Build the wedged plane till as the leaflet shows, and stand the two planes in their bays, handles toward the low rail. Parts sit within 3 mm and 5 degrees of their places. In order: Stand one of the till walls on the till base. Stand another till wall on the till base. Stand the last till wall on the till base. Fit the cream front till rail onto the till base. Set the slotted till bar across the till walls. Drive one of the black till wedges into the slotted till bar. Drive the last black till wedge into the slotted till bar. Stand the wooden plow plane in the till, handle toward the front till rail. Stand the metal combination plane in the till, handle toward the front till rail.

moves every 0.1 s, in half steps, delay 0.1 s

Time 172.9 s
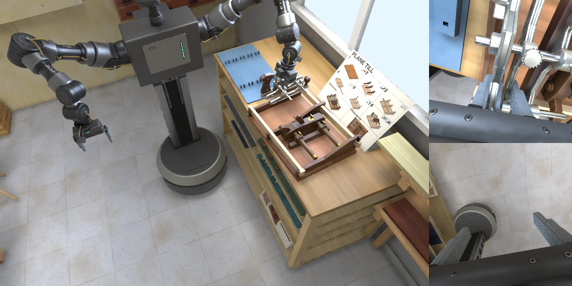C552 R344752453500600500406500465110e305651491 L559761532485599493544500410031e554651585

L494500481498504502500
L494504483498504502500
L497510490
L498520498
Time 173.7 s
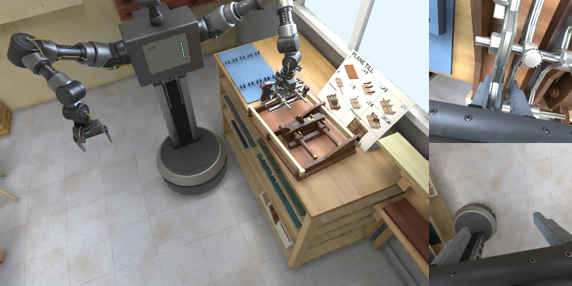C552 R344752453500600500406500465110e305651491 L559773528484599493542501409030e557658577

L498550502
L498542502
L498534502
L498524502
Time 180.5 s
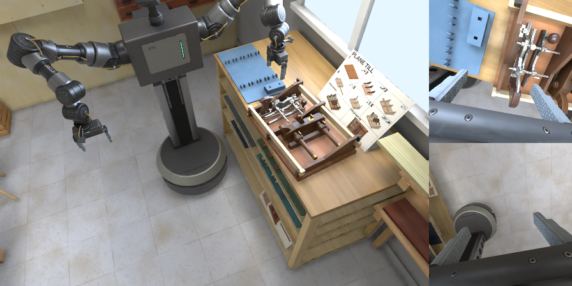C552 R344752454500600500406500465110e305651491 L553744547499600500542500409110e550645603

L497492528
L498496514
hold
hold
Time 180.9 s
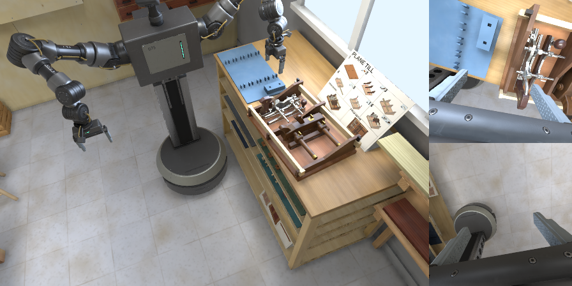C552 R344752453500600500406500465110e305651491 L552743554499600500542500409110e549645611

hold
hold
hold
hold
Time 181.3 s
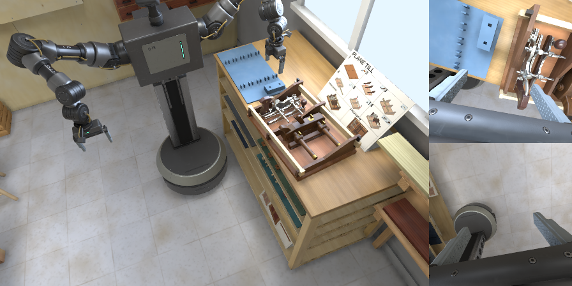C552 R344752453500600500406500465110e305651491 L552743554499600500542500409110e549645611

hold
hold
hold
hold
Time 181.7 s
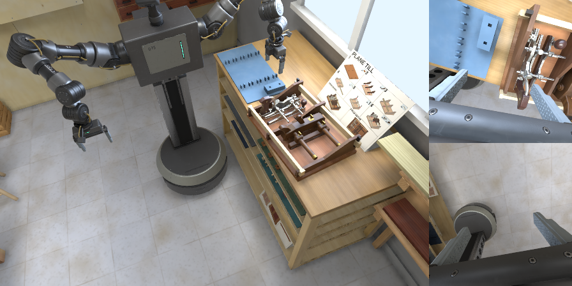C552 R344752453500600500406500465110e305651491 L552743554499600500542500409110e549645611

hold
hold
hold
hold
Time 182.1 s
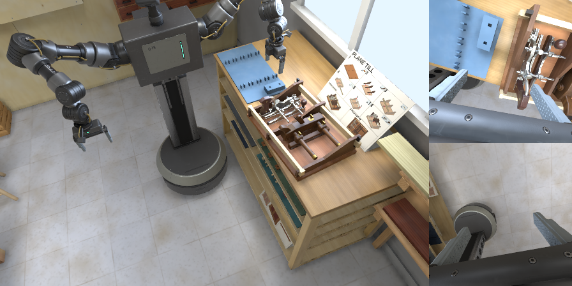C552 R344752453500600500406500465110e305651491 L552743554499600500542500409110e549645611

done
